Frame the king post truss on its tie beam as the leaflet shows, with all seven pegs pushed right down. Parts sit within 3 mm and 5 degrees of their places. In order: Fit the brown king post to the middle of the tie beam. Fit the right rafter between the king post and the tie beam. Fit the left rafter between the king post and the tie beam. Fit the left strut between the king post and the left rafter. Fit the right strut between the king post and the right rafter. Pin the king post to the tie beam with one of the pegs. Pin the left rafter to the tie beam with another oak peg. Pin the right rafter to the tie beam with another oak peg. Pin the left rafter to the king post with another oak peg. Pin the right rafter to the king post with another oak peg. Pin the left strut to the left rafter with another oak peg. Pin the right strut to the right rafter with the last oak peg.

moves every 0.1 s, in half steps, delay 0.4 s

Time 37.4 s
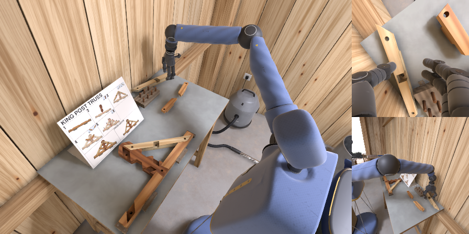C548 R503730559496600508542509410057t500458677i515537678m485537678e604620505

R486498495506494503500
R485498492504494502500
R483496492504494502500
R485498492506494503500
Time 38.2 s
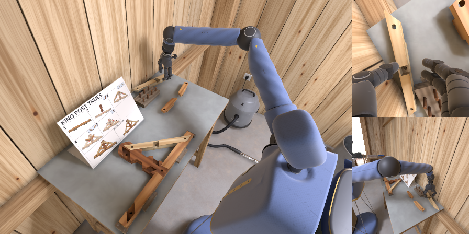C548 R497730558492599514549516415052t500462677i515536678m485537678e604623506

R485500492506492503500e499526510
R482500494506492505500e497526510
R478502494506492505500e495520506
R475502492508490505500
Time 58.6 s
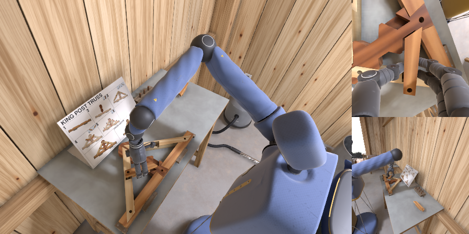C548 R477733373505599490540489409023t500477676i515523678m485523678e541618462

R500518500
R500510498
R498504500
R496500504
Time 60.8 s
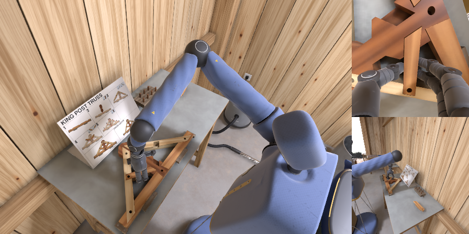C548 R477745373501600499540498408025t500476676i515523678m485523678e535622458

Rt500495500i500503500
Rt500497500
hold
hold
hold
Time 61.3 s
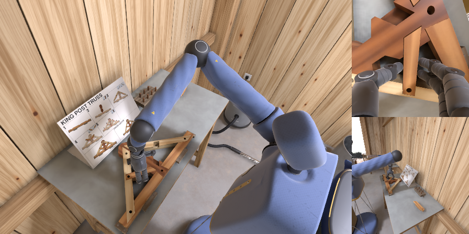C548 R477745373501600499540498408035t500471677i515528678m485528678e535622457

hold
hold
R502500498
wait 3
R500484498e504488498
R500468500e510478499
R505450513e523470510
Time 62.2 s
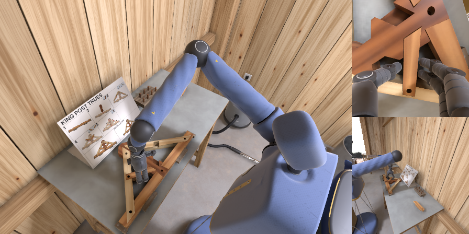C548 R477745373501600499540498408038t500469677i515529678m485529678e535622458

R513442531500496500500t500498500i500503500m500503500e538466524
R526450569500492500500e559470550
R537470600500486500500i500502500e576480570
R541486618500484500500e583492578
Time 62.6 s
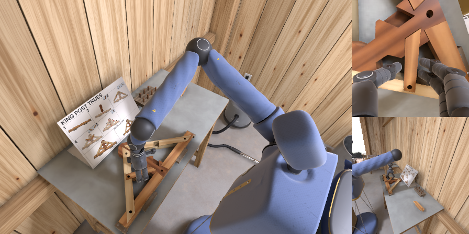C548 R477741374501600499540499408038t500469677i515529678m485529678e536619457

R542492625500484500500e587496577
R543498621502482498500e587498573
R543498619502482498500e586500565
R543496619502484500500e591502561
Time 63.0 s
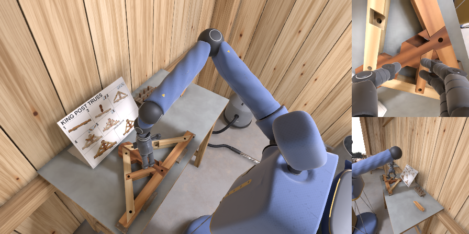C548 R483732391501600499547499412042t500467677i515532678m485532678e548613467

R541496620502484500500e591502557
R543498621502484500500e589504553
R543498621502484500500e588506547
R541496620502482500500e587508541
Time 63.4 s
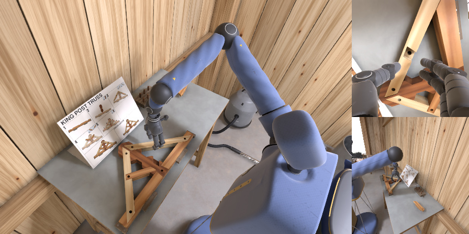C548 R492732418501600499558498418043t500467677i515532678m485532678e568612483

R542496623502482500500e585510536
R543496619502484500500e579510532
R543496619502484500500e576510527
R541496620502484500500e574512525
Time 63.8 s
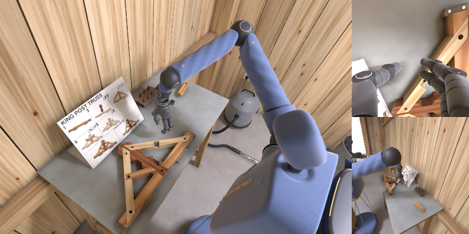C548 R501732445501600499568499426043t500467677i515532678m485532678e588612495

R543496621504484500500e570514523
R543496621504484500500e565512518
R543496621502482500500e561510514
R543496619502484500500
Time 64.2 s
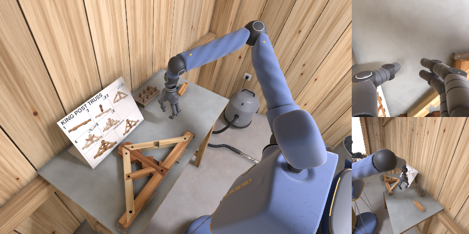C548 R509732468501600499575499434043t500467677i515532678m485532678e607614503

R543496621502484500500
R541494618502484500500e539510508
R541494618504484500500e532508505
R538496608504484500500e524510506
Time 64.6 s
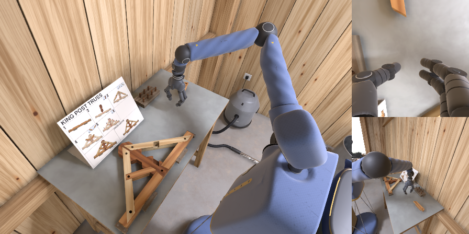C548 R518732495500600499583499445043t500467677i515532678m485532678e622616507

R535500598502486500500e516512506
R526502581502488500500
R520506560504492500500
R512510537504496500500
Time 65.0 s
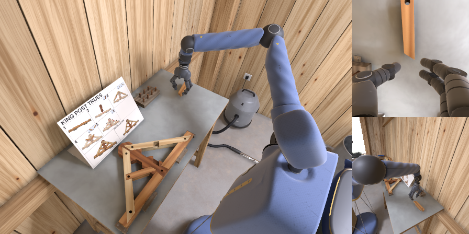C548 R527731521500600499589499455043t500467677i515532678m485532678e632618508

R508512519
hold
R500498498
hold
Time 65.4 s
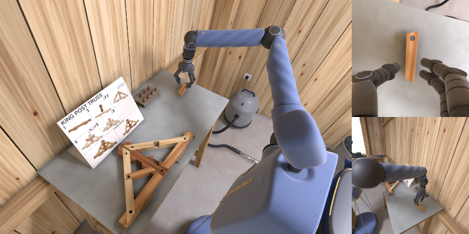C548 R534733541500600499593500464043t500467677i515532678m485532678e636620509

hold
hold
hold
hold
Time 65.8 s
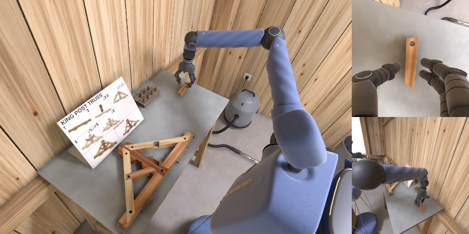C548 R535735543500600500593500464043t500467677i515532678m485532678e636621510

hold
R500506496
R500520498
R500532498
R500536498t500504500i500495500m500496500
R500530496t500505500m500495500
R500520496t500505500i500495500m500495500
R500508496t500505500i500495500m500495500
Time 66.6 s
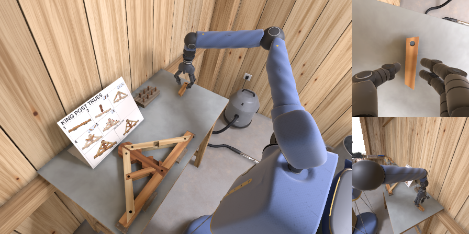C548 R535737543500600500593500464043t500467677i515532678m485532678e636623510

Rt500505500i500495500m500495500
Rt500505500i500495500m500495500
Rt500501500i500494500m500495500
Rt500506498i500495498m500496498
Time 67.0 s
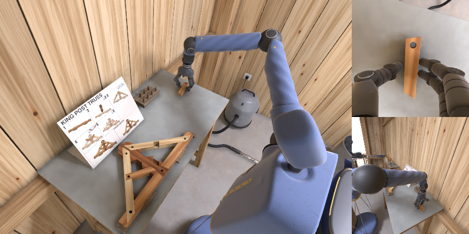C548 R535744543500600500593500464034t500471677i515528678m485528678e635626512

Rt500518493i500487495m500487495
R500496498t500530486i500479491m500479491
R500488498t500531485i500477491m500477491e494492497
R500476496i500476491e494486495
R500456496i500476490m500476491e496486496
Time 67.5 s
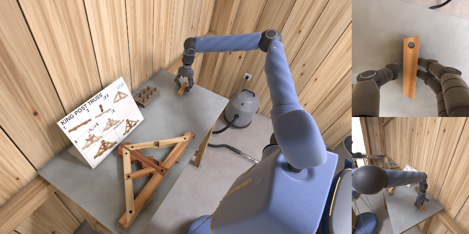C548 R535745543500600500593500464027t500474677i515523679m485523678e635626512

R499442492
R491436465500498498500
R482442434500494498500
R475460409498492498500
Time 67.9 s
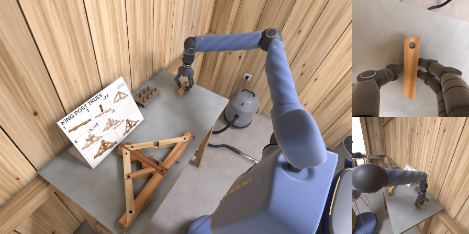C548 R535744543500600500593500464023t500477676i515523678m485523678e635624511

R474482399498492496500e475482492
R472492395498492496500e467484491
R470496393498490498500e467490493
R472498393498490498500e465492493
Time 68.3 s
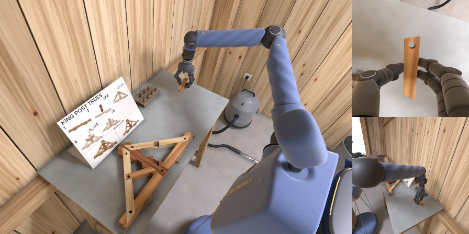C548 R533731536500600500594500466023t500477675i515522678m485523678e636619509

R472496393498490498500e459490492
R470496393498490498500e455492492
R470498393498492498500e451492489
R470498393498492498500e449492487
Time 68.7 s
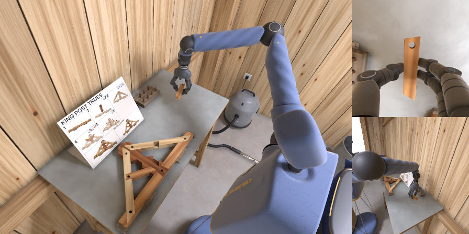C548 R527729515502600500596498472023t500477675i515522678m485523678e630615507

R470496393498490498500e445492487
R472496393498490496500e441492484
R472498393496492498500e438492480
R472498395496492498500
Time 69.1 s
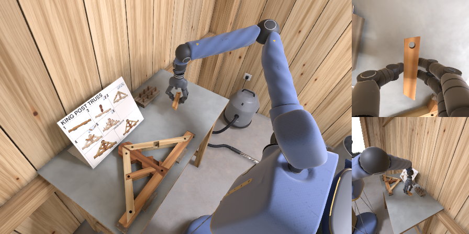C548 R521729492504600501598496479023t500477675i515522678m485523678e621611504

R472496395498490498500
R470496393498490498500
R470498393498490498500e429492469
R472498393498492498500e429492465
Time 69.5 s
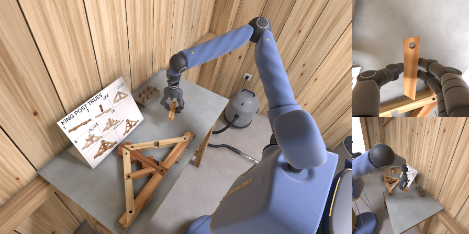C548 R515729469507600501599494485023t500477675i515522678m485523678e608608500

R472496393500492498500e427494463
R472498395500490498500e425498461
R472498395498490498500e426498457
R474500397498492498500e428500455
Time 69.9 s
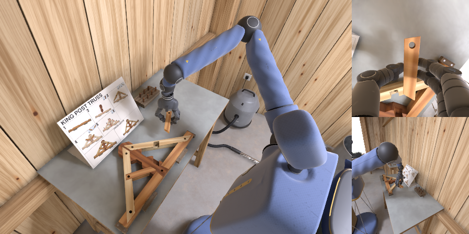C548 R509729447508600501599492493023t500477675i515522678m485523678e593605493

R475500403498492498500e432502455
R480504420498494498500e443506462
R484508436498496498500
R490512459
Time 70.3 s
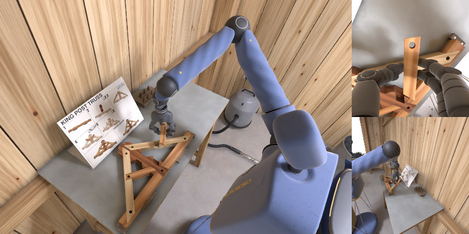C548 R503729425510599502599490499023t500477675i515522678m485523678e576603483

R494512475500498500500
hold
R501500494
hold
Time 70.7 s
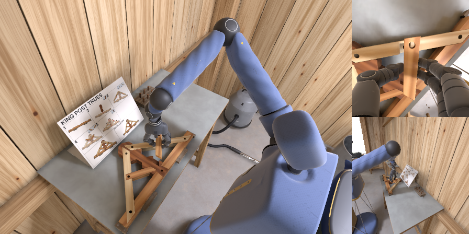C548 R498730408512599502599488504023t500477675i515522678m485523678e563603474

hold
R498514498
R496530498500502498500
R496534498
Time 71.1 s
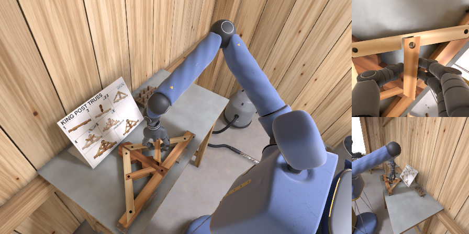C548 R497732405512599502599488505023t500477675i515522678m485523678e560604472

R498528498
R500518498
R500510498
R494502497
